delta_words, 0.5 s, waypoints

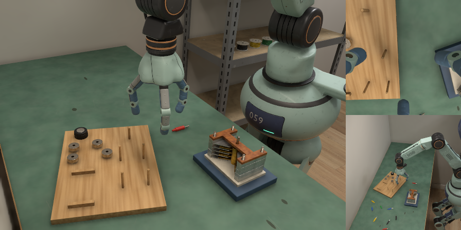R -14 366 608, 1 100 2, 94 0 -35, 94, tips 0 -60 146, 45 26 146, -46 27 146. Base. Camera 497, 2 52 86, 100 -3 0

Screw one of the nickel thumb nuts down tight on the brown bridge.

R left 116 down 48 near 4 tipnear 1 ccw 29 close 38t500517500i481489500m519489500 B500500500
